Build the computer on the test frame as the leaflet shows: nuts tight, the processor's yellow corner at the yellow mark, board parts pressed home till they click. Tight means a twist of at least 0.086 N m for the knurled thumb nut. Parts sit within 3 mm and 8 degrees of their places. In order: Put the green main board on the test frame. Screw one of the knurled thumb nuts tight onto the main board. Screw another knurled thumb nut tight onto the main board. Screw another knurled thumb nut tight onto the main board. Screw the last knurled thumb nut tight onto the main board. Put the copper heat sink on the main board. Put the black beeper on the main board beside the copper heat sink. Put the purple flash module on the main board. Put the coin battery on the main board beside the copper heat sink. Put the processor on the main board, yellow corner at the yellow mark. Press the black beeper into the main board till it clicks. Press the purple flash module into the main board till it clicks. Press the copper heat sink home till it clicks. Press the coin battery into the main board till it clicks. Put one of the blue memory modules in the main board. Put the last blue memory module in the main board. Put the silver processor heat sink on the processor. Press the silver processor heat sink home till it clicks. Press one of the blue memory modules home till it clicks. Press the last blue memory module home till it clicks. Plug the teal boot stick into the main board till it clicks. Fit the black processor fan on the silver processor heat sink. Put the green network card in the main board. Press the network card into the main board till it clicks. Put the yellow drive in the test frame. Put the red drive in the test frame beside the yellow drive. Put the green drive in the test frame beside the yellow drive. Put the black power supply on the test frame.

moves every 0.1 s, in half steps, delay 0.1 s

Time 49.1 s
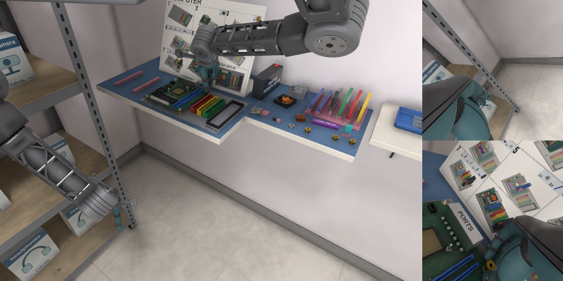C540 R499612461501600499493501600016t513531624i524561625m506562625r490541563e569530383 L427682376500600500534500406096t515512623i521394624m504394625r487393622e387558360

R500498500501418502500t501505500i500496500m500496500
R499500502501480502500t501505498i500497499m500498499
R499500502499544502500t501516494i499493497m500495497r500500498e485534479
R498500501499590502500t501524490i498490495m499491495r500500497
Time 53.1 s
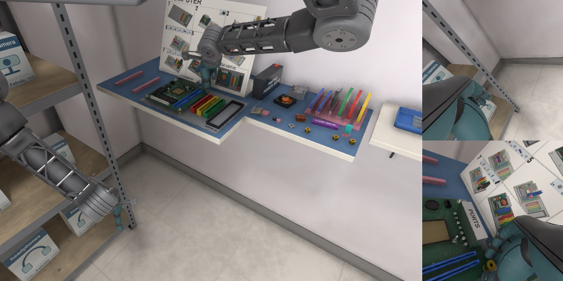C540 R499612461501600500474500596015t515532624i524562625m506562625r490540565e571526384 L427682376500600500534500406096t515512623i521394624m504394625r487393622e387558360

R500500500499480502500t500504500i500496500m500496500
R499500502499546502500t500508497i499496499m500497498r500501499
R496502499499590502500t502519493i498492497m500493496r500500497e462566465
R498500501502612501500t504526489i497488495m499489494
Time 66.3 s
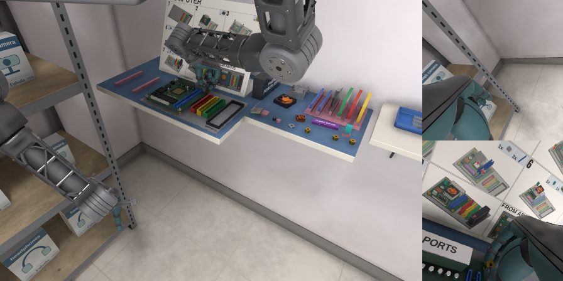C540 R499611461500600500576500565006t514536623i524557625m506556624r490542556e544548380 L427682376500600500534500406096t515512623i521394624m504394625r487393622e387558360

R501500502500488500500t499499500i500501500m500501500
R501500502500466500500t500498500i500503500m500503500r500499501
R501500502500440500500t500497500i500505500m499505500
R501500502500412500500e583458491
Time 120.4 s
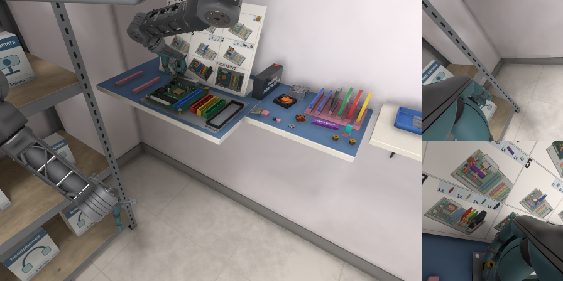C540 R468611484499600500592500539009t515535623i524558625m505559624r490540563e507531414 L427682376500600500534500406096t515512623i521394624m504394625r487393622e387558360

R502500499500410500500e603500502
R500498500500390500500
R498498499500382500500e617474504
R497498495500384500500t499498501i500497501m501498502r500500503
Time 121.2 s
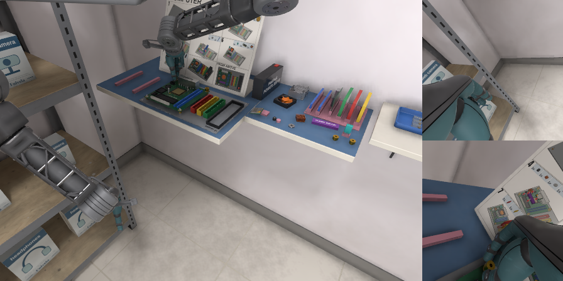C540 R468611483501600500490500600013t515531624i524558626m507560626r490540566e540523415 L427682376500600500534500406096t515512623i521394624m504394625r487393622e387558360

R498504499499586502500t503526490i497488495m499489494e439536494
R500502500500608500500t503524489i498488494m499488493r500500497
R502500501501618498500t503524490i498486495m500486494r500500497
R504500501501616498500i498487495r500500497e380518499
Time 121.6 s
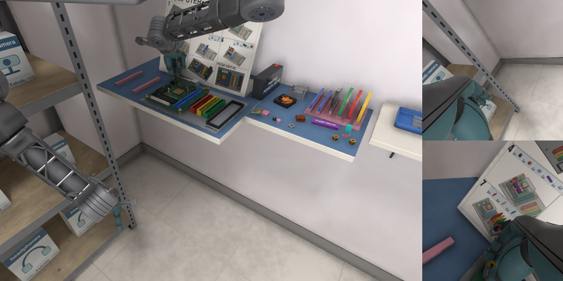C540 R468611483499600499549501587005t515537623i524556625m506559624r490540563e523531413 L427682376500600500534500406096t515512623i521394624m504394625r487393622e387558360

R504500501501602498500r500500497
R504500499501584498500i497489495r500501497
R503502497501550498500
R503502497t505522491i497491496m498488494r500501497
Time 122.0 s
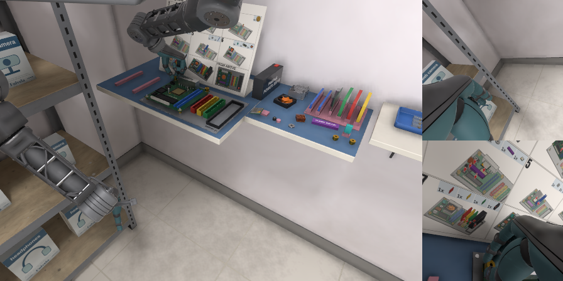C540 R468611484499600500593500536005t514536623i525555625m507558625r490541559e504531414 L427682376500600500534500406096t515512623i521394624m504394625r487393622e387558360

Rt505521491m498489494
Rt504520492m499490495r500501498
R503502497498498499500t502515494i498493497m500493496
R503502497498494499500t500505499i499497499m500498499r500500501
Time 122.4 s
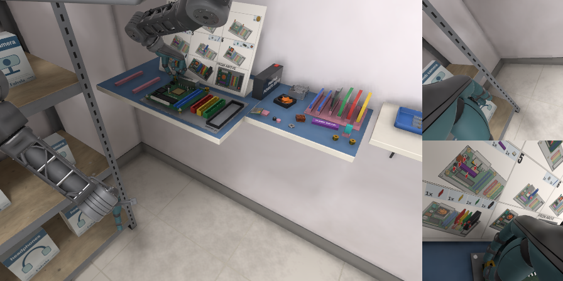C540 R468611484500600500594500533005t515536623i524556625m506557625r490542556e503530414 L427682376500600500534500406096t515512623i521394624m504394625r487393622e387558360

R502502499500486500500t499499500i500501500m500501500
R502502499500466500500t499497500i500502500m500503500
R502502499500442500500t500496500i500504500m500505500e574506503
R502500501500414500500
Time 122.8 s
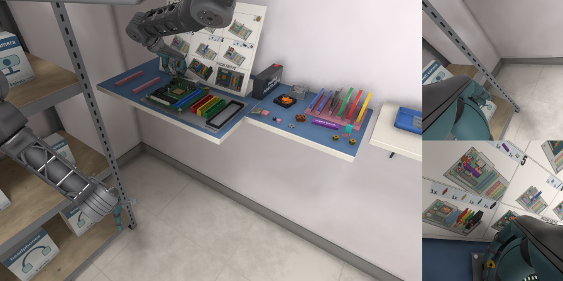C540 R468611483500600500588500548011t515533624i525558625m506560625r490542558e511532413 L427682376500600500534500406096t515512623i521394624m504394625r487393622e387558360

R500498500500394500500t500498500i500502500m500502500
R497498497500384500500i500503500r500499501e615476501
R495498497499384502500t500504500i499496500m500496500r500498509
R497498497499396502500e583460505
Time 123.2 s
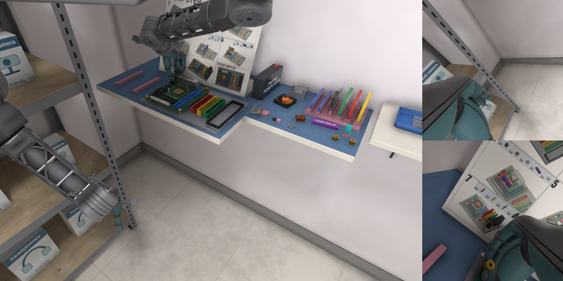C540 R468611483501600500532500595016t515531624i524562625m506563625r490541558e534528414 L427682376500600500534500406096t515512623i521394624m504394625r487393622e387558360

R499498498499422502500m500496500r500500506
R498498499499482502500t500503500i500501500m500501500
R498500499499542502500t501507498i499495498m500496498r500501499
R498502501500586500500t502516495i498491497m499492497r500500497e437532496
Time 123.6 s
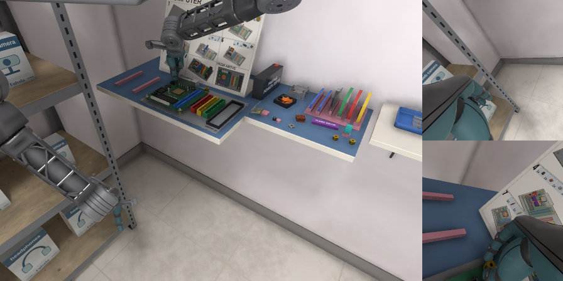C540 R468611483500600499498501600010t515535624i524559626m506561625r490540566e538526414 L427682376500600500534500406096t515512623i521394624m504394625r487393622e387558360

R501500502500608500500t503520492i498488496m499489495
R503500503501616498500t503521491i498489496m499488495r500500497
R506500502501616498500t502517493i498492497m500491496e382516500
R506500500501602498500t499505498i499498499m500497499r500500501
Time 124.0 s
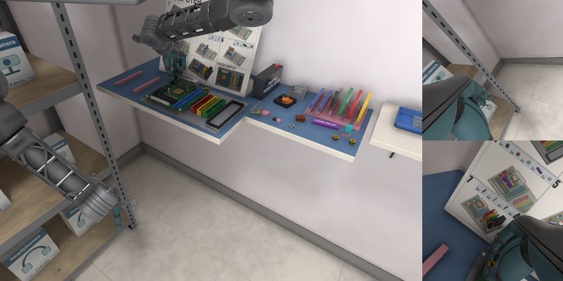C540 R467611483499600499567501574005t517538623i524555625m506559625r490540562e517532413 L427682376500600500534500406096t515512623i521394624m504394625r487393622e387558360

R505500497501576498500t498498500i500502500m500502500e409488507
R505500497499518498500t498496500i500504500m500504500
R502500499501456498500i500504500m500504500
R504500499500412500500e607500503
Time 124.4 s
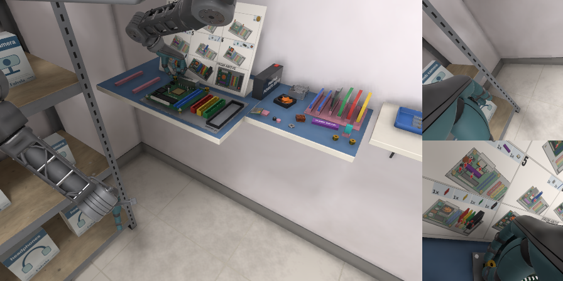C540 R468611484500600500589500546012t516534624i524559625m506562625r490540564e511531414 L426682376499600500534500406096t515512623i521394624m504394625r487393622e387558360

R501500498500390500500t499499500m500501500
R498498499500380500500i500502500e619474502
R495498497499382502500t500498501i500497501m501496501r500500502
R497498495499394502500t500498501e583460505
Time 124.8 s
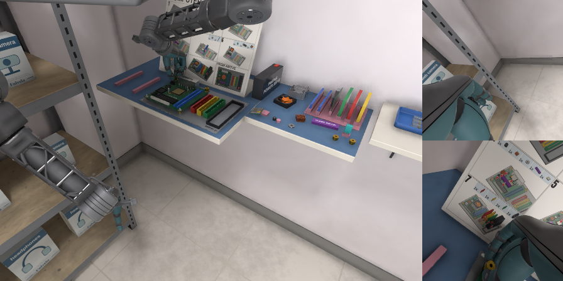C540 R468611483501600500533500595016t515532624i524561625m506563625r490540564e533527414 L427682376500600500534500406096t515512623i521394624m504394625r487393622e387558360

R497500495499418502500i500496500m500496500r500500502
R499498498499478502500t500503499
R499500498499542502500t501512497i499495498m499495498r500500499
R496502499500586500500t502522493i498490496m500491496r500500497e437534496
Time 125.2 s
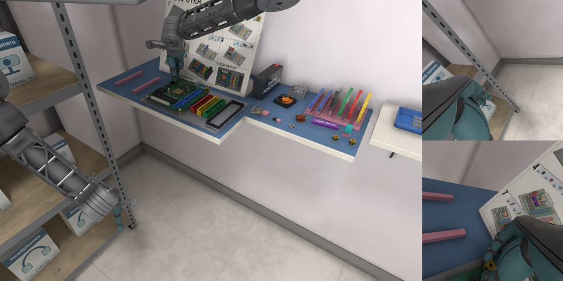C540 R468611483500600499498501600012t515532624i524558625m506560625r490540566e538525414 L427682376500600500534500406096t515512623i521394624m504394625r487393622e387558360

R500502500500606500500t503525490i497487495m500488494
R502500501501616498500r500500497e395528499
R502500501501616498500t503518493i498491496m499491495
R502500501501602498500t500506498i500497499m499497499r500500501
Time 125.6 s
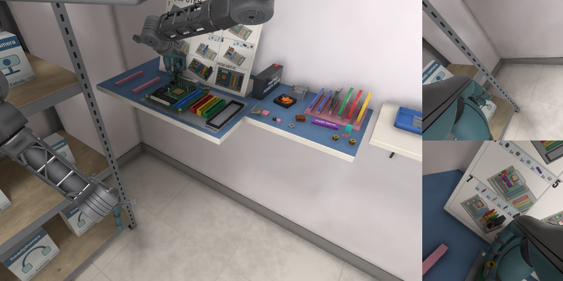C540 R468611483499600500567501574006t515536623i523556625m507558625r490540562e517531414 L427682376500600500534500406096t515512623i521394624m504394625r487393622e387559360

R502500499501576498500t500499500i500501500m500502500
R502500499501516498500t500497500i500503500m500504500
R502500499500456500500t500497500i500503500e553500502
R504500499500412500500
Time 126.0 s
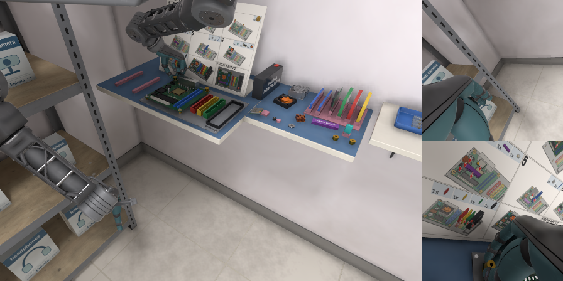C540 R468611483500600500588500547011t515534623i524559625m506561625r490540564e511531414 L426682376499600500534500406096t515512623i521394624m504394625r487393622e387558360

R500498500500392500500e617486504
R497500497500384500500
R497498497500384500500t500503501i500497500m500497501r500500502e604464505
R497498497499396502500t500502501
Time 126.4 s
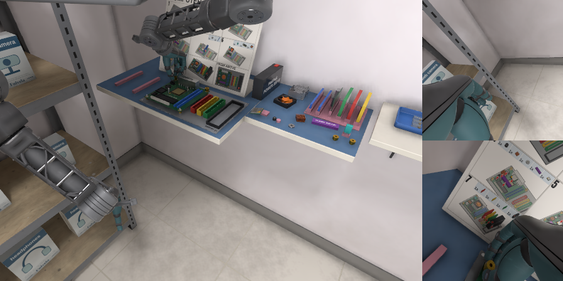C540 R468612483501600500532500595014t515532623i524560625m506562624r490540564e534527414 L427682376500600500534500406096t515512623i521394624m504394625r487393622e387559360

R497498497499420502500t500503501m500496501r500500502
R497500497499480502500t500501500i500499500m500499500
R498500499499542502500t501511496i499494498m500495497r500500499e474516497
R500502500499588502500t502521491i498490496m500490494r500500497
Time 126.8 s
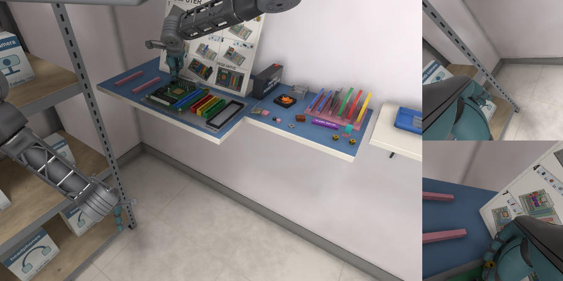C540 R468611483500600499497501600010t515534624i524558625m506560626r490540566e538525414 L427682376500600500534500406096t515512623i521394624m504394625r487393622e387559360

R501500502500608500500t503525489i497487495m499487493e412534497
R502500501501616498500r500500497
R503500503501616498500t502518493i498491497m500490496
R504500501501604498500t501506498i500497499m501497499r500500501
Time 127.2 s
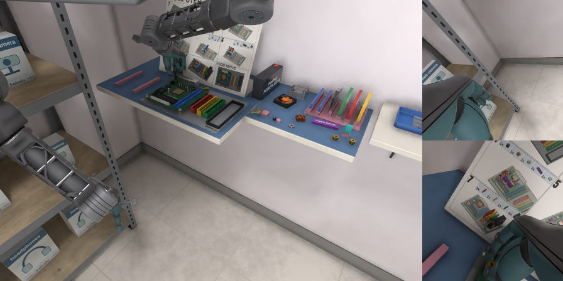C540 R467611483499600500567501575005t515538623i524556625m505558624r490540562e517532413 L427682376500600500534500406096t515512623i521394624m504394625r487393622e387558360

R505500497501578498500t500499500i500502500m501502501e408490505
R504500499501516498500t500497500i500504500m500504500
R502500501501454498500m500504500
R502500499500412500500
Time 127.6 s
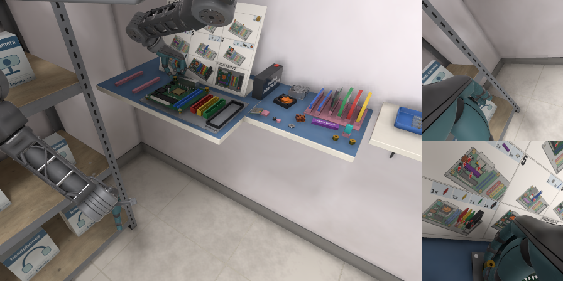C540 R468611484500600500588500547011t515534624i524559625m506561625r490540564e511531414 L427682376499600500534500406096t515512623i521394624m504394625r487393622e387558360

R498498499500392500500e617490502
R498498499500382500500
R497498497500382500500t500498500i500497500m500496500r500500502e607466503
R497498495499396502500t500498501
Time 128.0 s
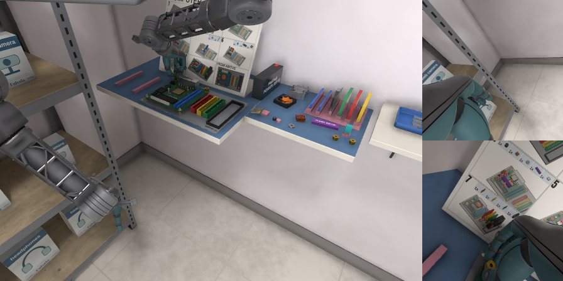C540 R468611483501600500532500595014t515533624i524560625m506563625r490540564e533527414 L427682376500600500534500406096t515512623i521394624m504394625r487393622e387558360

R497498495499420502500m500496500r500500502
R497498497499480502500t500501500i499500500m500500499e514490502
R498500499499542502500t501510497i499496498m500496498r500500499
R498502501500586500500t502520493i498491497m500492496r500500497e437532496
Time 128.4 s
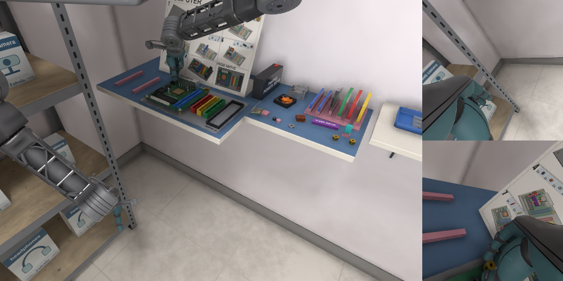C540 R468611483500600500498500600013t515532624i524559625m506561625r490540566e538525414 L427682376500600500534500406096t515512623i521394624m504394625r487393622e387558360

R500502500500606500500t503525490i498488495m499488495
R502500501501616498500t502522491r500500497e393528499
R504500501501616498500i498490496m499487494r500500497
R506500500501602498500t500521491m500487494
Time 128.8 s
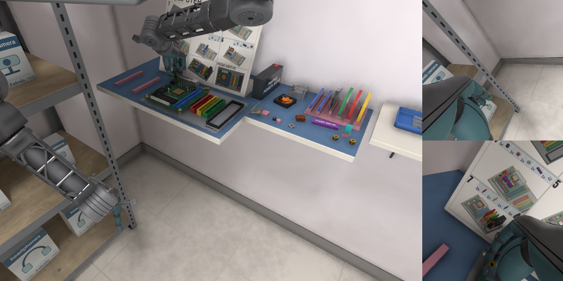C540 R467611483499600500567501574004t517538623i524555624m505559624r490540562e517531414 L427682376500600500534500406096t515512623i521394624m504394625r487393622e387559360

R505500497501582498500i498490497m500487494r500500497
R505500495499548498500r500501497
hold
Rt499522491i497489496m500486494r500501497
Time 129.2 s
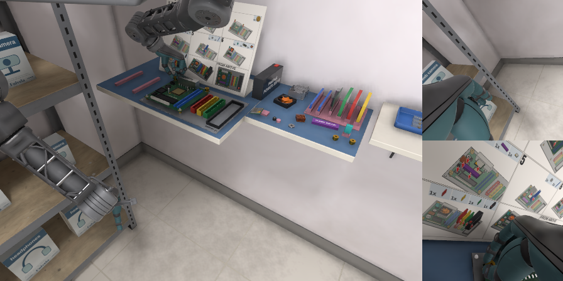C540 R467611484500600500594500533004t518538623i524554625m505558624r490541559e503531414 L427682376499600500534500406096t515512623i521394624m504394625r487393622e387558360

hold
Rt498517493i497492496m500490495
R505504495500494500500t499506498i499497499m500497498r500500501
R505504497500486500500t500499500i500501500m500501500
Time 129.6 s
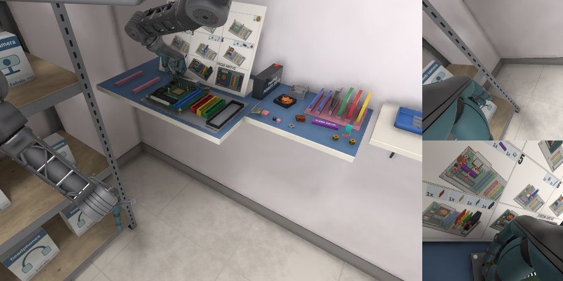C540 R467611484500600500594500533004t518538623i524554625m505558625r490542556e504531414 L427682376500600500534500406096t515512623i521394624m504394625r487393622e387558360

R505504497500466500500t500497500i501503500m500503500
R503502497500442500500t500497500i500504500m500504500e574504503
R502502499500412500500m500504500
R500500500500390500500i500502500m500501500
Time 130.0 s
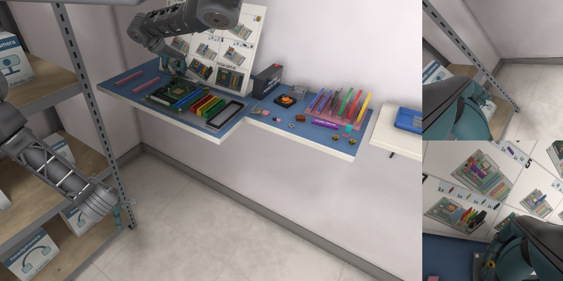C540 R468611483500600500581500559012t519534624i525558625m505561625r490542558e517531414 L427682376500600500534500406096t515512623i521394624m504394625r487393622e387558360

R499498498500382500500e617476502
R497498497500382500500t496498501i499498501m502496501r500499508
R497498497499394502500
R497498495499418502500t497498501i499498500m501496500r500499507e559466505
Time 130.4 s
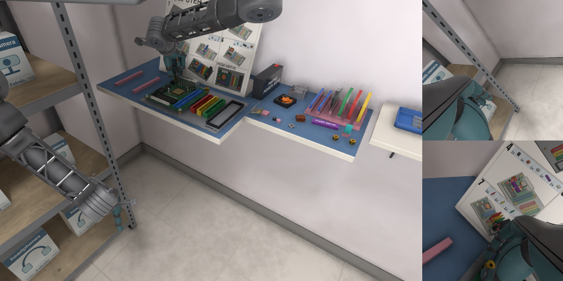C540 R468611483501600500514500599013t517532624i524559626m506561625r490541562e537526414 L427682376500600500534500406096t515512623i521394624m504394625r487393622e387558360

R497498495499478502500t500505499i499497499m500498499r500500502
R497500497499540502500t501514496i499493497m500494497r500500499
R497502497499586502500t502523492i498488496m499491495r500500497e439534494
R500502500500608500500t503526489i497486494m499488493
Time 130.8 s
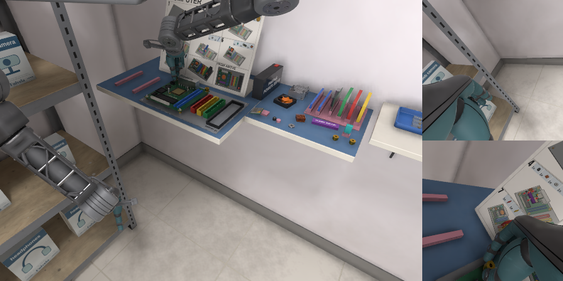C540 R468611483500600499512501599007t515535623i524556625m506559625r490540565e534528413 L427682376500600500534500406096t515512623i521394624m504394625r487393622e387558360

R502500501501616498500t504524490m499487494r500500497
R502500501501614498500t503519493i498490496m500490496e382516500
R504500499501602498500t501506498i500497499m500497499r500500501
R503500497499578498500t500499500i500501500m500502500e409488507
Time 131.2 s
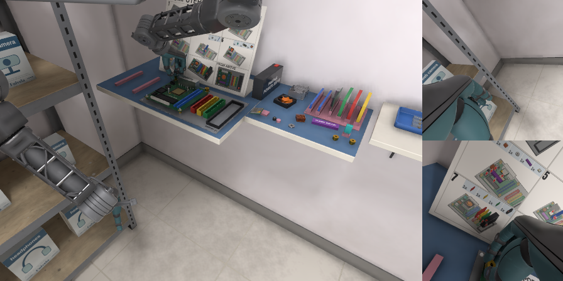C540 R468611484499600500580501560005t514536623i524555625m506558625r490540562e511532413 L427682376499600500534500406096t515512623i521394624m504394625r487393622e387558360

R502500499499518498500t500497500i500504500m500504500
R502500501501456498500t500496500i500504500m500505500
R504500499500410500500m500503500e605498503
R501500498500390500500m500501500
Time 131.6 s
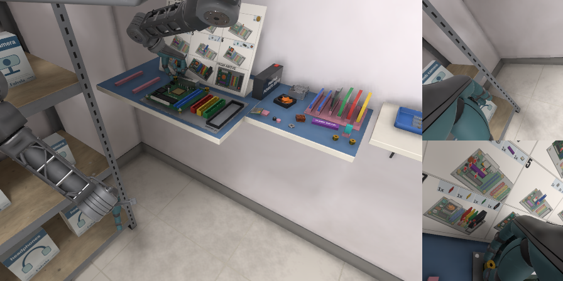C540 R468612483500600500581500559013t514532624i525559625m506562625r490540564e517531414 L427682376500600500534500406096t515512623i521394624m504394625r487393622e387559360

R496498499499382502500i500504500r500500501e617474502
R495500497499384502500t501503501i499497500m501496501r500500503
R497498497499398502500i499496500e581460505
R497498497501422502500t501503501m501496500
